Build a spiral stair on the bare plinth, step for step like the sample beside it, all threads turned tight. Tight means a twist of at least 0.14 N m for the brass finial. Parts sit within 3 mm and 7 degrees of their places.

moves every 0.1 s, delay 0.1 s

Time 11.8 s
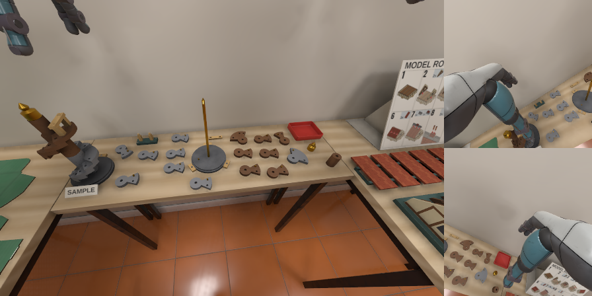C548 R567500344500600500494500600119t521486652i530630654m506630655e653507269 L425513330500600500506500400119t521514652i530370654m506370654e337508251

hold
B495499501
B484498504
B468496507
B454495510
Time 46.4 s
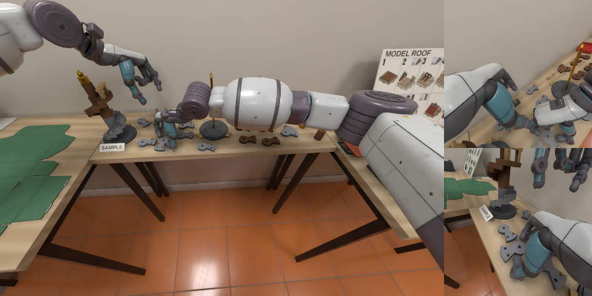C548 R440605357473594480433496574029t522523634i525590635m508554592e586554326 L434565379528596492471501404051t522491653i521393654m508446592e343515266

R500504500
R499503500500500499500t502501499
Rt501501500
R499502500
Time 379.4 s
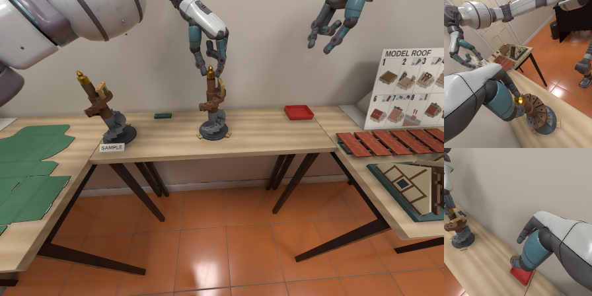C548 R573529386473595489461500592022t521528653i523588655m509554593e651519276 L489544374501600499402502518013t521467653i523420654m509445579e384520309

L500498499501454499500t500503500m500501510
L501499499501457499500m500501509
L501501500502459499500m500500506e481475480
L500500500502460499500
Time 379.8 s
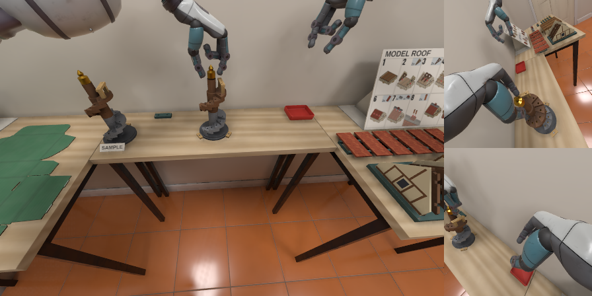C548 R573529386473596489461499592022t521528653i523588655m509554593e651519276 L489545375501600501411501455020t521471653i522414654m509447589e374511300

L499499500501460499500m500499502e495470487
L500500499501460499500m500499502
L500500500501458500500e509493505
L501499500501457501500e519504516
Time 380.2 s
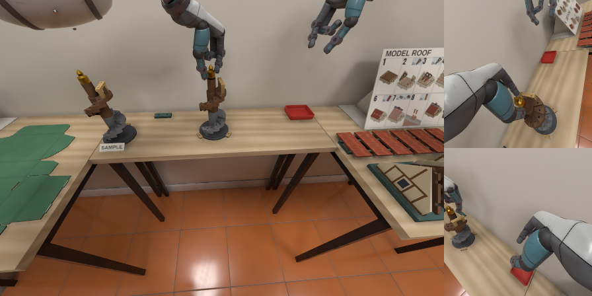C548 R573529386473596489461499592022t521528653i523588655m509554593e651518276 L489545375502600502451502413021t521471653i522414654m509446592e374502298

L500500501501455501500
L501500501501453501500
L501499500501452502500e541477518
L501499499501452502500e548469516
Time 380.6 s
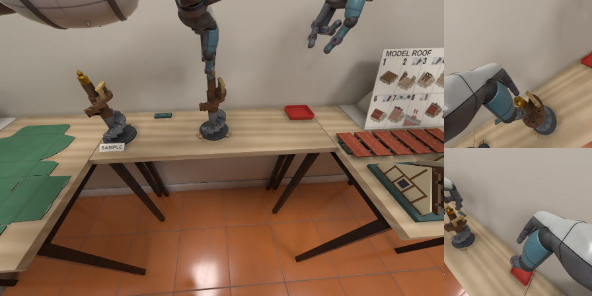C548 R573530386473596489461500592022t521528653i523588655m509554593e651519276 L489545375501600502515502401021t521471653i522414654m509445593e387499305

L500499499500452502500
L500499500500452503500e551476514
L500501500500460503500e547475509
L501499500500471503500e537475503
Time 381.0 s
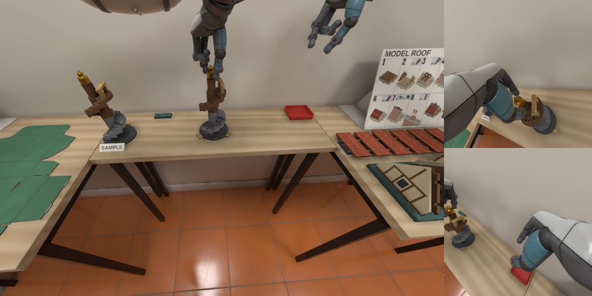C548 R573530386473596489461500592022t521528653i523588655m509554593e651519276 L488545374499600502574502433021t521471653i522414654m509445593e406488310

L500498500500484502500
L500498500500494501500e511492500
hold
hold
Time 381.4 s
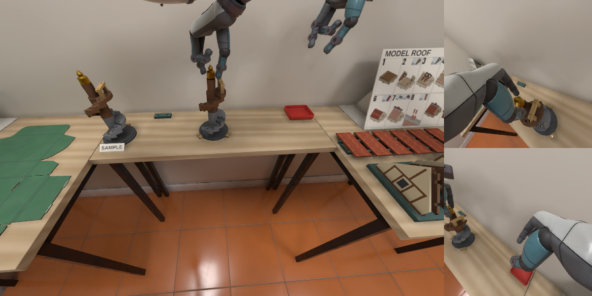C548 R573530386473596489461499592022t521528653i523588655m509554593e651519276 L488545374497600502586503449021t521471653i522414654m509445593e412484310

L499499500t500499500
Lt500495500i500504500
L499499500500501500500t500492500i501507500
Lt500490500i501510500
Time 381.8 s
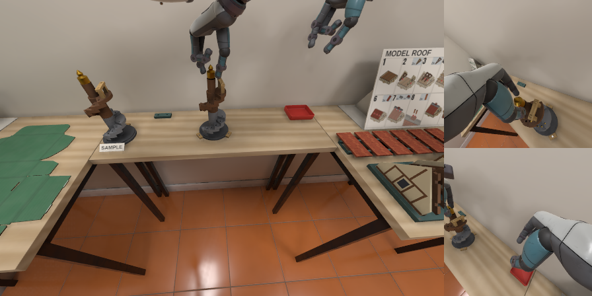C548 R573530386473596489461499592022t521528653i523588655m509554593e651519276 L488545374497600502586504449017t521468653i523416655m509445593e411484310

L500500500500501500500t500498500i500501500
L500500500500502500500t500495498i500503499m500500497
L500500501500509500500t501490496i501507497m500501496
L500500501500518500500t501487496i502511497
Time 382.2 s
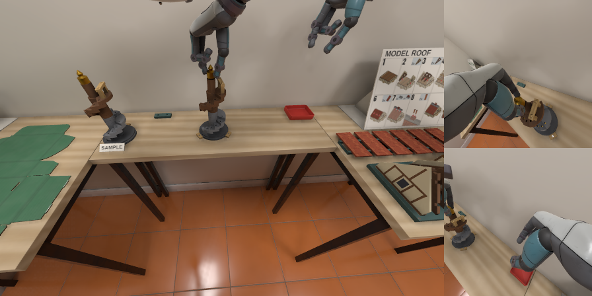C548 R573530386473596489461499592022t521528653i523588655m509554593e651519276 L488545374497600502584503446011t521464653i523421654m509445591e410484309

L499500500500531500500i501509497m500500496e470502489
L499500500500542500500t501486497i501510497m500500496
L499500500500547499500m500500496e450512482
L499500501500548498500m500500496
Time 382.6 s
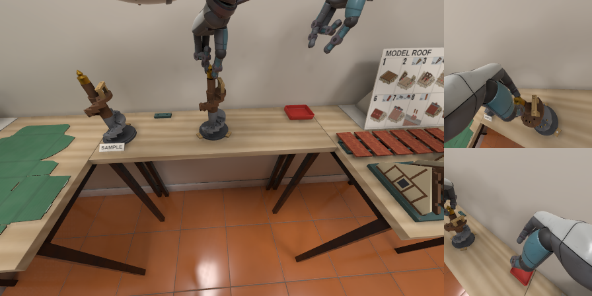C548 R573529386472595489461499592022t521528653i523588655m509554593e651519276 L489545375497600502549504413008t521463652i524422654m509446586e395487304

L500500501500548498500m500500496e452523482
L500501501500548499500
L500500501500546499500m500500496e464526486
L500501501499544498500
